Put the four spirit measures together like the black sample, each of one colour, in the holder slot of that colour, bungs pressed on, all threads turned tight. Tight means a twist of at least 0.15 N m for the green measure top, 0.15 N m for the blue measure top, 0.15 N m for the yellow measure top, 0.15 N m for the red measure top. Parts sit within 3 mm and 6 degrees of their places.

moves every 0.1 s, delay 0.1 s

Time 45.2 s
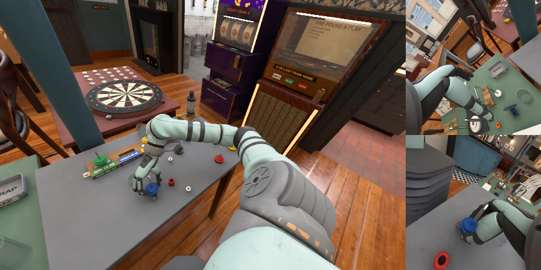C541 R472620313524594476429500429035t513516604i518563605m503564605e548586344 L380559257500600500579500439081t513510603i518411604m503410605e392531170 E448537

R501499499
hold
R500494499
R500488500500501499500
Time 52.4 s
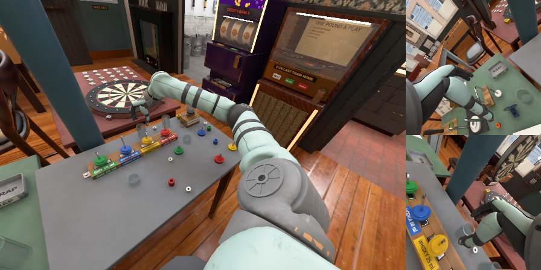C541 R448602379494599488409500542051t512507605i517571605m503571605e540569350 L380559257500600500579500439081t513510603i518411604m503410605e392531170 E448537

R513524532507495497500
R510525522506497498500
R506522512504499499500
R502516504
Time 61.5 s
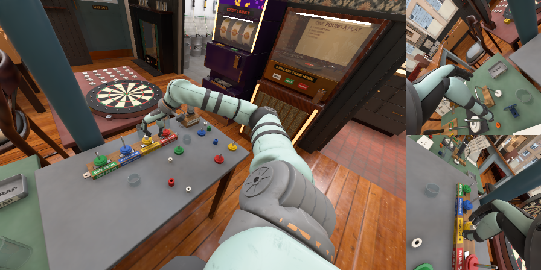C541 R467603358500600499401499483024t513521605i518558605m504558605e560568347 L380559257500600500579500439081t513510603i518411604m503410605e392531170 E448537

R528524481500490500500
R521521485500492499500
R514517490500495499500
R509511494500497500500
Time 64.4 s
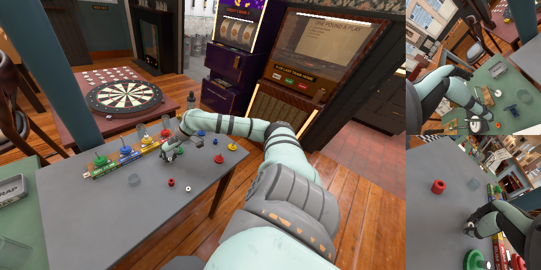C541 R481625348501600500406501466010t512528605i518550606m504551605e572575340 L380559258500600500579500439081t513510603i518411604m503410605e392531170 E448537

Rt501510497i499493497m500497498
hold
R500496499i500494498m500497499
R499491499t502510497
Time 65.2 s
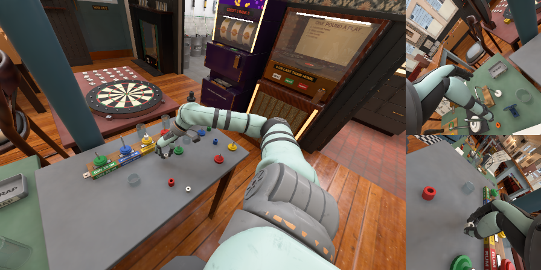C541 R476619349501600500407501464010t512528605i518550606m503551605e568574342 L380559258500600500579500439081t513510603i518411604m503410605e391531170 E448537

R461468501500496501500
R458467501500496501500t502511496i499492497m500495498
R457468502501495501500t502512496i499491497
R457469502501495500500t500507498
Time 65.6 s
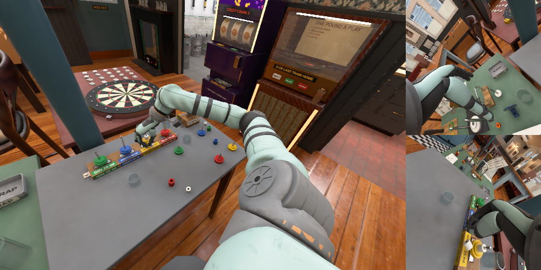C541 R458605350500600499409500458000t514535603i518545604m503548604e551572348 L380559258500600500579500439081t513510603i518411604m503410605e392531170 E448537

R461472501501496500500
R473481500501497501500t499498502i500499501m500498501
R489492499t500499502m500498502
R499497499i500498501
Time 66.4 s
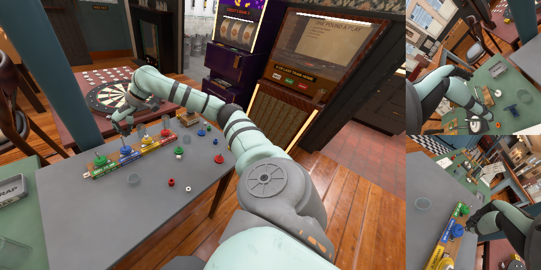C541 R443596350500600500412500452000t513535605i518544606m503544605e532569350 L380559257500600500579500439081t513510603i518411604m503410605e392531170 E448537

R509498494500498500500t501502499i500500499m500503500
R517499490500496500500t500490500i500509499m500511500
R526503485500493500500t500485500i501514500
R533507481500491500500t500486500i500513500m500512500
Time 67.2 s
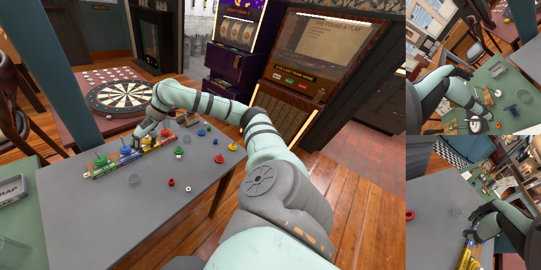C541 R466601338500600501424500436023t513522604i518557605m503558605e551569349 L380559257500600500579500439081t513510603i518411604m503410605e392531170 E448537

R545515473499487499500
R544516474499488499500e535498487
R544517475499488499500
R542517476499489499500
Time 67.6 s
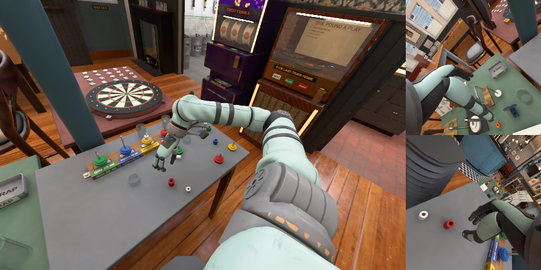C541 R485609327500600501437500423024t513521604i518558605m503558605e568568344 L380559258500600500579500439081t513510603i518411604m503410605e392531170 E448537

R536515478499490499500
R529513482499492499500
R521511488500494500500
R513508492500496500500
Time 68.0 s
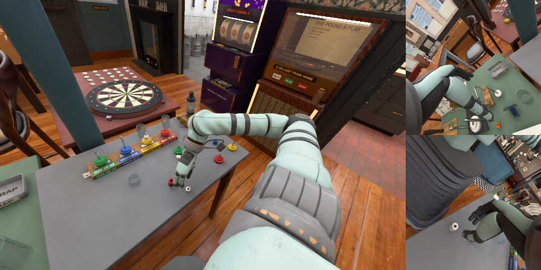C541 R499616318500600500448500415024t513521604i518558605m503558605e580566338 L380559258500600500579500439081t513510603i518411604m503410605e391531170 E448537

R506503496
R502500498
R501499499
hold
R501500499
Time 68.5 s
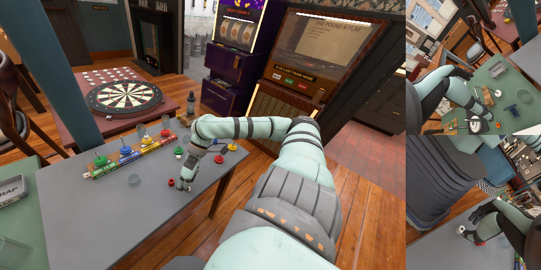C541 R502618317500600500450500414024t513521604i518558605m503558605e583566336 L380559258500600500579500439081t513510603i518411604m503410605e391531170 E448537

R501504499
R501509499
R501513499
R501513499
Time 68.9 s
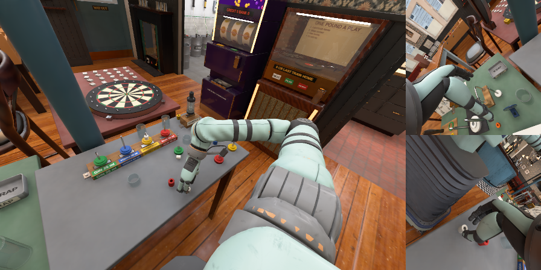C541 R502621317500600500450500413024t513521604i518558605m503558605e583568335 L380559258500600500579500439081t513510603i518411604m503410605e391531170 E448537

R500510499
R500507499
hold
hold
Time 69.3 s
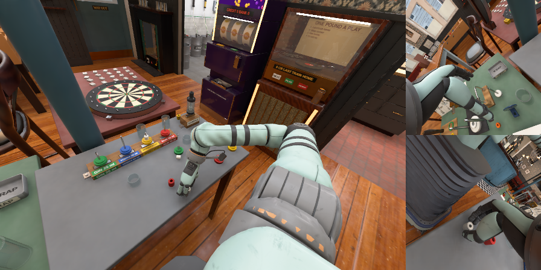C541 R502626317500600500450500414024t513521604i518558605m503558605e583572335 L380559258500600500579500439081t513510603i518411604m503410605e391531170 E448537

Ri500499500
R501499499t500504501i500495500m500496501
R501499500
Rt500504500i500495500m500496500
Rt500506500i500495500m500494500
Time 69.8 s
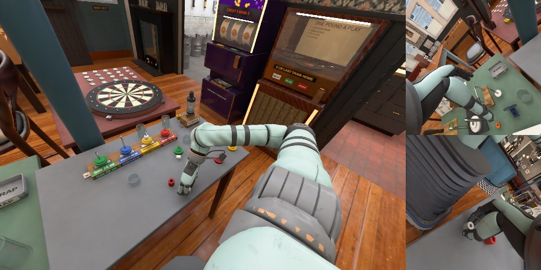C541 R502626317500600500450500414018t513524605i518554605m503555606e583572335 L380559258500600500579500439081t513510603i518411604m503410605e391531170 E448537

Rt500506500i500495500m500494500
Ri500494500
Rt500502499i500498499m500499499
R501499499t501506497i500496498m500499498
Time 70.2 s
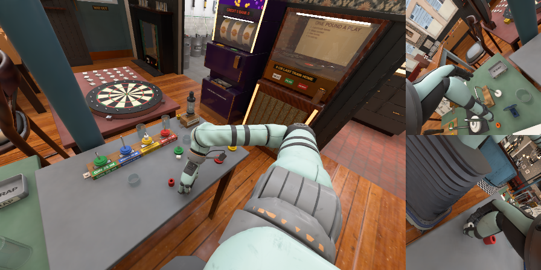C541 R502626317500600500450500414011t513527605i518550606m503551606e583572335 L380559258500600500579500439081t513510603i518411604m503410605e391531170 E448537

Rt501511496i499495497m500497498
Rt501513496i499493498
Rt501511497
Rm501496499
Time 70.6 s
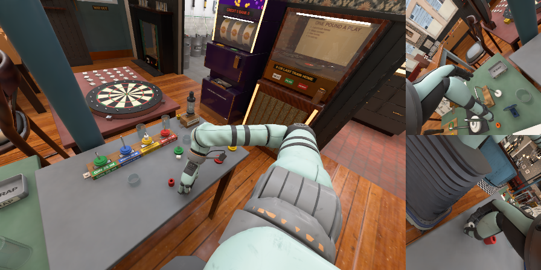C541 R502626317500600500450500414009t513529604i518550605m503551605e583572335 L380559258500600500579500439081t513510603i518411604m503410605e391531170 E448537

R500499499i500492497
hold
R500495499
R500489499
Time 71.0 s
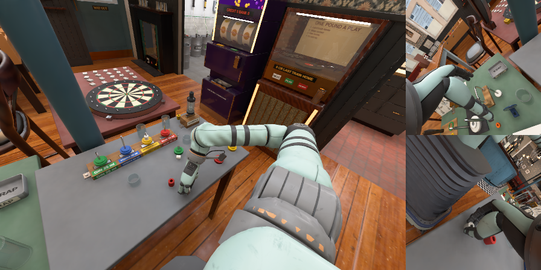C541 R502626317500600500450500414009t513528604i518549605m504551605e583572335 L380559258500600500579500439081t513510603i518411604m503410605e391531170 E448537

R492483501
R482480503500501500500
R470478506500502500500e472505516
R461477508500503500500e463511518
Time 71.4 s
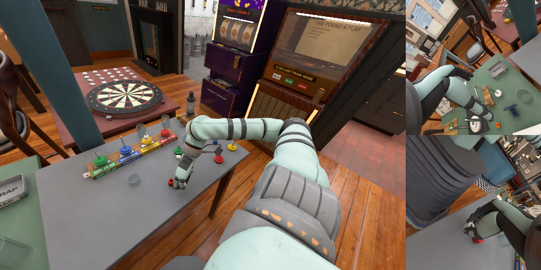C541 R496619319500600500449500414009t513528604i518549605m504551605e579569338 L380559258500600500579500439081t513510603i518411604m503410605e391531170 E448537

R455478510500503500500e456510519
R453480510500503500500
R452481510500503501500
R451481510500503501500
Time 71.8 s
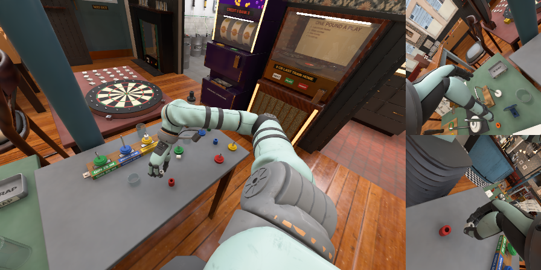C541 R476610323501600500445501416009t513528604i518549605m504551605e561573345 L380559258500600500579500439081t513510603i518411604m503410605e392531170 E448537

R450483510501503501500
R450484510501504501500
R449485511501504501500
R449487511501503501500
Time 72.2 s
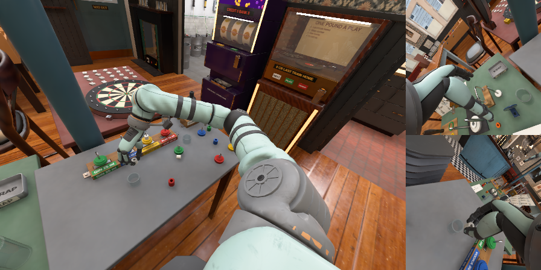C541 R454603328501600500441501419009t513528604i518549605m504551605e538573349 L381559257500600500579500439081t513510603i518411604m503410605e392531170 E448537

R450489511501503501500
R452491511501504501500
R457495509501504502500
R464498508501503502500
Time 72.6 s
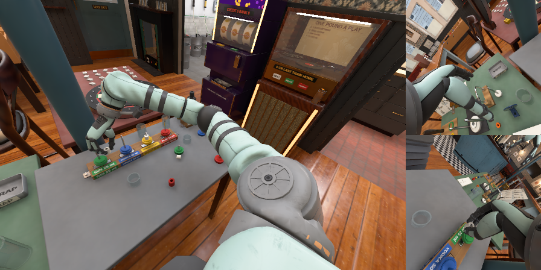C541 R432598333502600500438501422009t513528604i518549605m504551605e516571347 L381559257500600500579500439081t513510603i518411604m503410605e392531170 E448537

R474503506
R485507503500501501500
R494506502
R499502501501501501500
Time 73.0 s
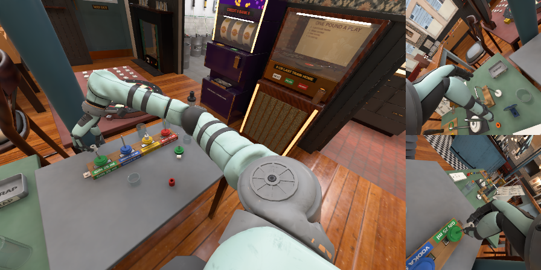C541 R421600336501600500436500423009t513528604i518549605m504551605e504570343 L381559257500600500579500439081t513510603i518411604m503410605e392531170 E448537

hold
hold
R501499499
hold
hold
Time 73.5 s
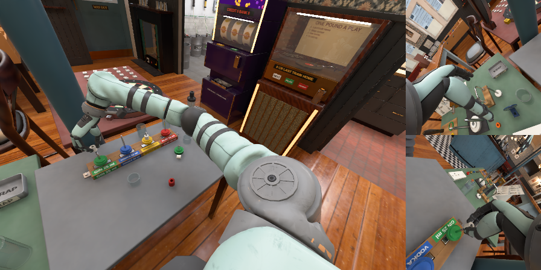C541 R421601336500600501436501423009t513528604i518549605m504551605e504570342 L381559257500600500579500439081t513510603i518411604m503410605e392531170 E448537

R502500500500500501500
R502501500500500502500
R502503499499500502500
R501505499499500502500
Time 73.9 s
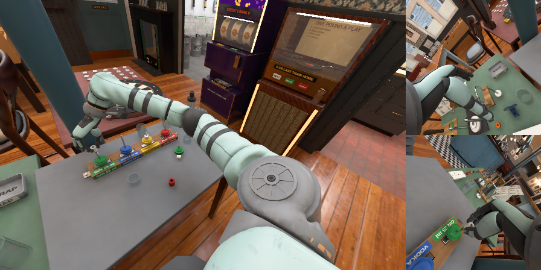C541 R421602336499600500436499423009t513528604i518549605m504551605e505571343 L381559257500600500579500439081t513510603i518411604m503410605e392531170 E448537

R501505499
R501506499
R501508499
R501510499
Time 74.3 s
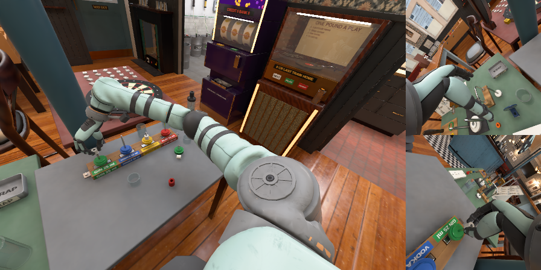C541 R421605336497600500436498423009t513528604i518549605m504551605e505574342 L381559257500600500579500439081t513510603i518411604m503410605e392531170 E448537

R501513500
R501513500t502511497i499494498m500496498
R501511499
R501507499
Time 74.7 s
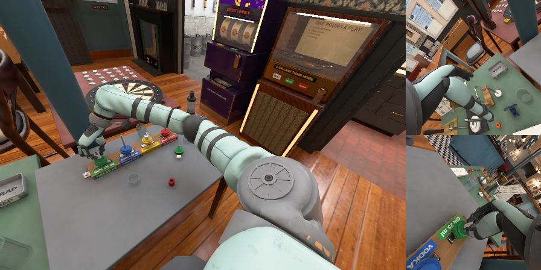C541 R421611336497600500436498423009t513528604i518549605m504550605e505577341 L381559257500600500579500439081t513510603i518411604m503410605e392531170 E448537

R501502499
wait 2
Rt501507498i499496499m500497499
Rt500502500i500499500m500499500
Rt500499500i500501500m500501500
Rt500499500i500501500m500502500
Rt500498500i500502500m500502500
Rt500498500i500503500m500503500
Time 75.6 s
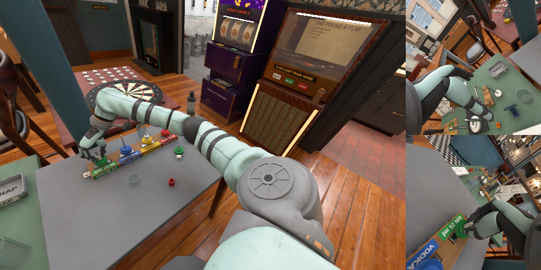C541 R421613336497600500436498423012t513526605i518551606m503552605e506578341 L381559257500600500579500439081t513510603i518411604m503410605e392531170 E448537

Rt500493500i500508500m500507500
Rt500489500i500512500m500512500
Rt500485500i500516500m500516500
Rt500487500
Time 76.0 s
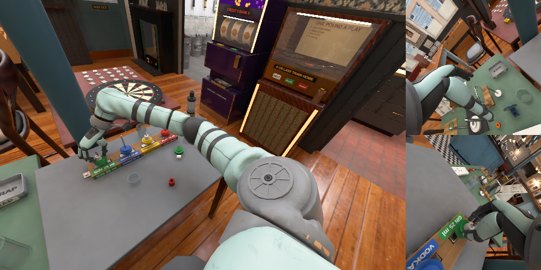C541 R421613336497600500436498423029t513519605i518560606m503561605e506578341 L381559257500600500579500439081t513510603i518411604m503410605e392531170 E448537

hold
hold
hold
hold
hold
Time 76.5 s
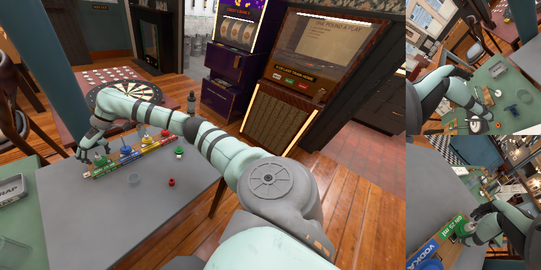C541 R421613336497600500436498423049t513508605i518569606m503570605e506578341 L381559257500600500579500439081t513510603i518411604m503410605e392531170 E448537

hold
R502496500
R502491500
R501487499
R503483498
R507483497500502500500
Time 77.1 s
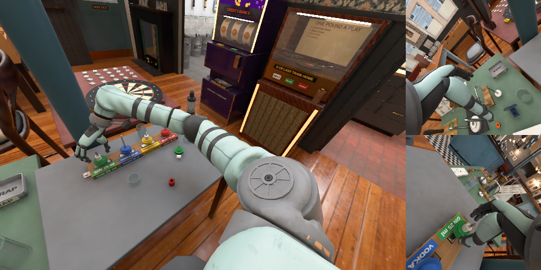C541 R421610336497600500436498423049t513508605i518569606m503570605e506576341 L381559257500600500579500439081t513510603i518411604m503410605e392531170 E448537

R516490494500505500500
R525498489500507499500
R533503486500509499500
R539506484499511499500
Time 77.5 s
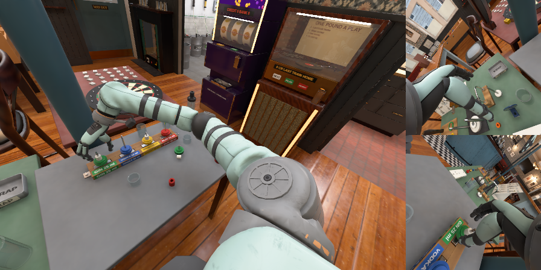C541 R427606333498600501431499428049t513508605i518569606m503570605e514576345 L381559257500600500579500439081t513510603i518411604m503410605e392531170 E448537

R542509482499513499500
R541511483499512499500e543508502
R535511485499510499500
R528511488499508499500
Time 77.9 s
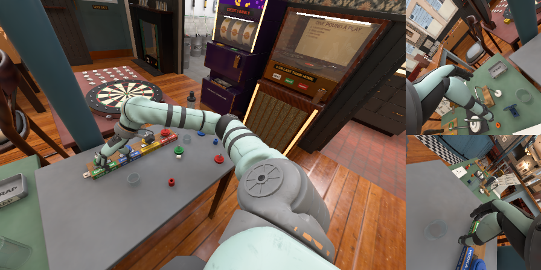C541 R444610326498600501419499442049t513508605i518569606m503570605e534579348 L381559257500600500579500439081t513510603i518411604m503410605e392531170 E448537

R519510491499506499500
R512508494
R506504497500501499500
hold
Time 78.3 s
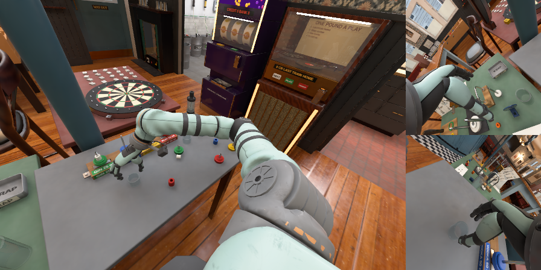C541 R453615322499600500414499450049t513508605i518569606m503570605e544580347 L380559257500600500579500439081t513510603i518411604m503410605e392531170 E448537

hold
R500503500
R500509500
R501513499
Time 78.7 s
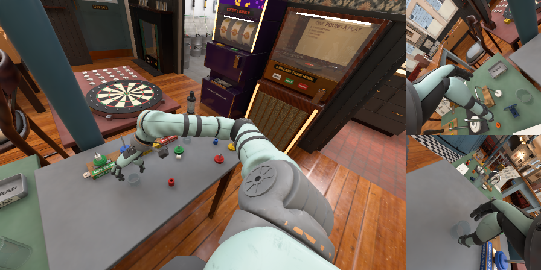C541 R454616322500600500413500450049t513508605i518569606m503570605e544580347 L381559257500600500579500439081t513510603i518411604m503410605e392531170 E448537

R501514499
R501511499
R501507499
R501503499
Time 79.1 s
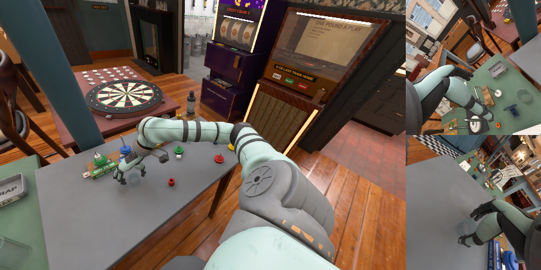C541 R454622322500600500413500450049t513508605i518569606m503570605e545584345 L381559257500600500579500439081t513510603i518411604m503410605e392531170 E448537

hold
hold
Rt500501500i500498500m500497500
R500499500t500503500i500495500m500495500
Rm500495500
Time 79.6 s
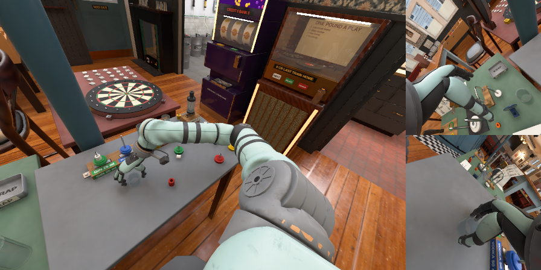C541 R454623322500600500413500450048t513508605i518569606m503569605e545584345 L381559257500600500579500439081t513510603i518411604m503410605e392531170 E448537

Ri500495500m500495500
Rt500503500i500494500m500495500
Rt500504500i500494500m500495500
Ri500494500m500495500
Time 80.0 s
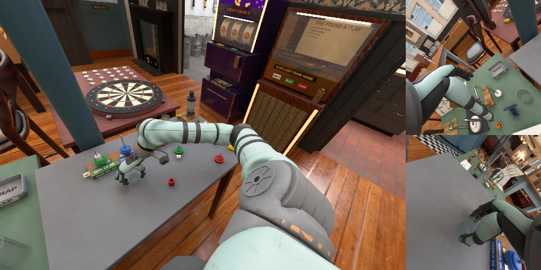C541 R454623322500600500413500450039t513511605i518562606m503563605e545584345 L381559257500600500579500439081t513510603i518411604m503410605e392531170 E448537

Rt500499500i500499500m500495500
Rt500502499i500497499m500499499
Rt500508499i499495499m500499499
Rt501515498i499492498m500498499
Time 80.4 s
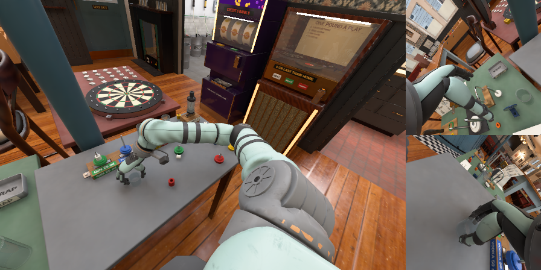C541 R454623322500600500413500450037t513510605i518560605m503560605e545584345 L381559257500600500579500439081t513510603i518411604m503410605e392531170 E448537

Rt501517498i499491498m500496499
Rt501515498i500490498
Rt501515498i500489498m501495499
R501499499
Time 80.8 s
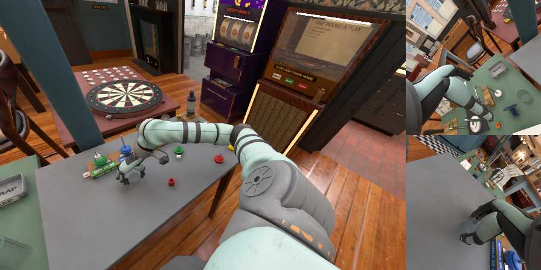C541 R454623322500600500413500450035t513513605i518560606m503560605e545584345 L381559257500600500579500439081t513510603i518411604m503410605e392531170 E448537

hold
hold
R500494499
R500488499
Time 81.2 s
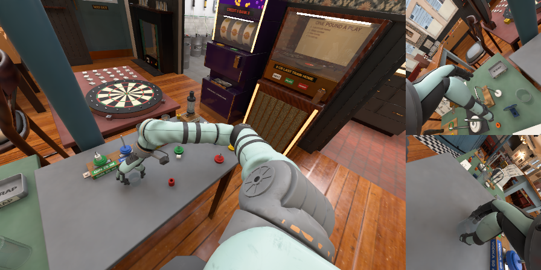C541 R454623322500600500413500450035t513513605i518559606m504560605e545584345 L381559257500600500579500439081t513510603i518411604m503410605e392531170 E448537

R498481500
R494474502
R487469505
R479467508
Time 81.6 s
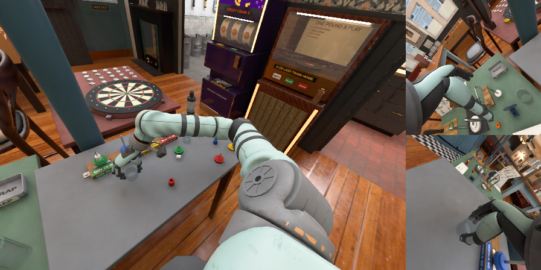C541 R451614323500600500413500450035t513513605i518559606m504560605e543580347 L381559257500600500579500439081t513510603i518411604m503410605e392531170 E448537

R471467511
R467470513
R464475514
R463479515
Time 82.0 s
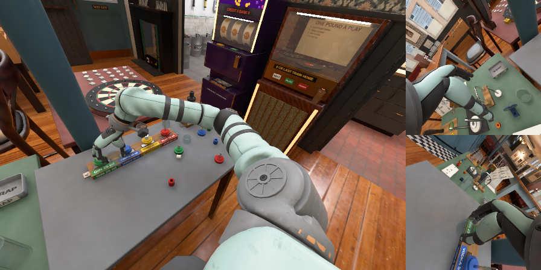C541 R438601329501600500413500450035t513513605i518559606m504560605e530573349 L381559257500600500579500439081t513510603i518411604m503410605e392531170 E448537

R466486513
R470494511
R478504509501501501500
R487512506
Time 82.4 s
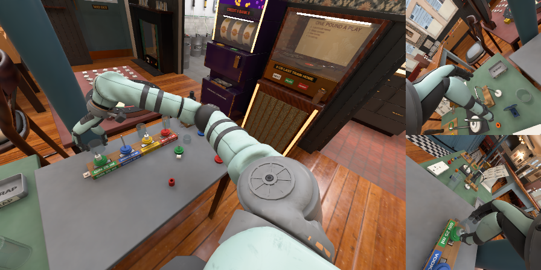C541 R423597334501600499414500450035t513513605i518559606m504560605e514570347 L381559257500600500579500439081t513510603i518411604m503410605e392531170 E448537

R495518503
R500522500
R501519499
R501514499
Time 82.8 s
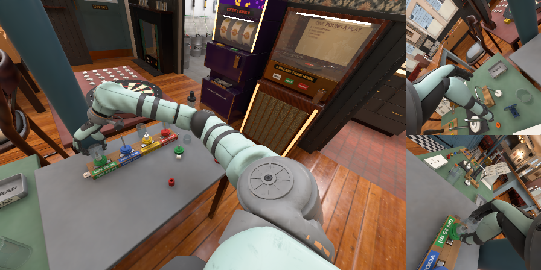C541 R421606336500600500413500450035t513513605i518559606m504560605e511574345 L381559257500600500579500439081t513510603i518411604m503410605e392531170 E448537

Rt502515497
R501501500
hold
R501498499
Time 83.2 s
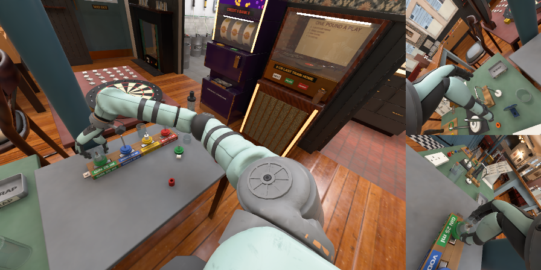C541 R421609336500600500413500450035t513513605i518559606m504560605e511576344 L381559257500600500579500439081t513510603i518411604m503410605e392531170 E448537

R501498499
R500500499499500500500
R499502498499500499500
R499502498499500499500
R500502499
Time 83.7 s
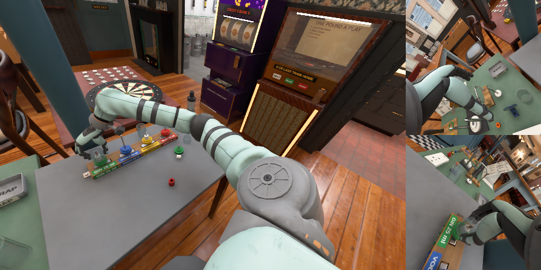C541 R420610335501600499413500450035t513513604i518559606m504560605e511577344 L381559257500600500579500439081t513510603i518411604m503410605e392531170 E448537

R501502499
R501502499
R501502499
R501502499
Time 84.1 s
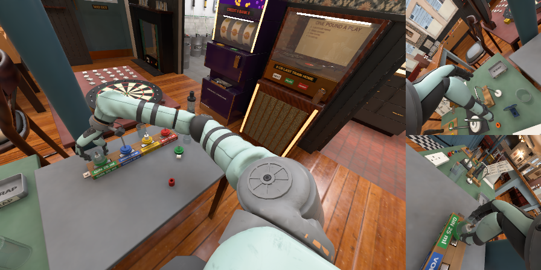C541 R420611335501600499413500450035t513513604i518559606m504560605e510577343 L381559257500600500579500439081t513510603i518411604m503410605e392531170 E448537

hold
R501499500
hold
hold
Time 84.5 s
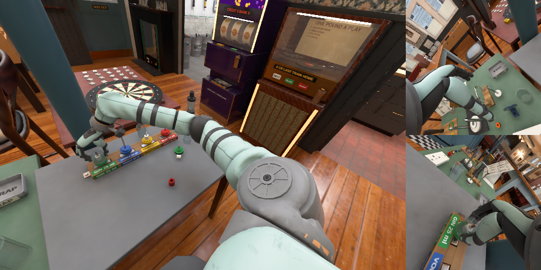C541 R420612335501600499413500450035t513513604i518559606m504560605e510578343 L381559257500600500579500439081t513510603i518411604m503410605e392531170 E448537

Rt501512499i499491498m499496499
Rt501505500i500497500m500498500
Rt500499500i500501500m500501500
Rt500499500m501502500
Rt500499500i500502500m500502500
Rt500498500i500502500m500503500
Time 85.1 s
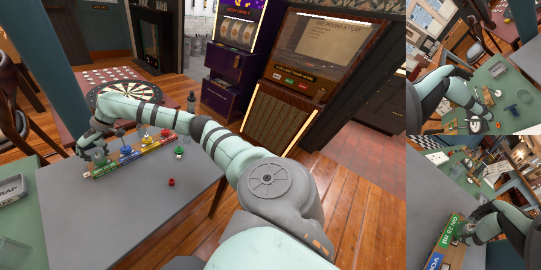C541 R420612335501600499413500450039t513510605i518561606m504562605e510578343 L381559257500600500579500439081t513510603i518411604m503410605e392531170 E448537

Rt500495500i500506500m500506500
Rt500494500i500510500m500508500
Rt500497500i500508500
Rt500501500
Ri499501499
